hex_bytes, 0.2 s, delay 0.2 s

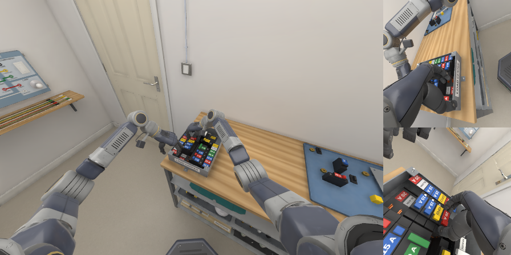R 9 597 542, -1 100 2, -90 -2 44, 38, tips 15 17 124, 24 70 125, 6 70 125, -10 43 56, -22 42 51. L -105 535 391, 0 100 0, -100 0 -2, 53, tips 15 -13 125, 24 -80 126, 7 -81 126, -9 -40 66, -21 -39 59. Base. Head -3 43. Camera 674, 0 68 73, 100 0 0

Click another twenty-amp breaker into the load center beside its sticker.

7F67FA7D8800800800C267F67B382880881D80580682B80A8008008008008008007FC800802800800800736800800800800800800800800800800800800800800800800800800800800
